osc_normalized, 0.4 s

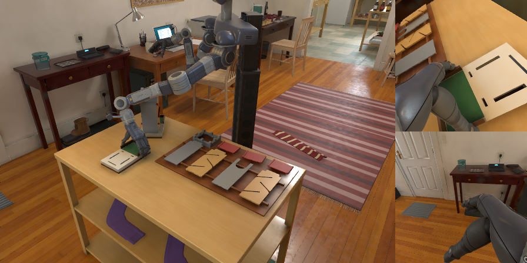R 438 -242 320, 58 36 -73, 64 -76 13, 96, tips 15 -12 123, 21 106 124, 4 106 125, -13 107 122, -28 104 102. L 575 453 27, 19 6 -98, 73 -68 10, 96, tips 15 21 118, 21 -116 118, 4 -115 121, -13 -115 117, -28 -116 93. Base. Camera 400 1705 839, -10 -86 -50, -99 12 0

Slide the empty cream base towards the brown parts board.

[0.000, -0.005, -0.001, 0.000, 0.000, 0.000, -1.00, 0.000, 0.000, 0.000, 0.000, 0.000, 0.000, 0.000, 0.000, 0.000, 0.000, 0.000, 0.000, 0.000, 0.000, 0.000, 0.010, 0.086, 0.002, 0.009, 0.002, -0.240, -1.00, -0.012, -0.001, 0.000, 0.000, 0.000, 0.000, 0.000, 0.000, 0.000, 0.000, 0.000, 0.000, 0.000, 0.000, 0.000, 0.002, -0.001, -0.001]
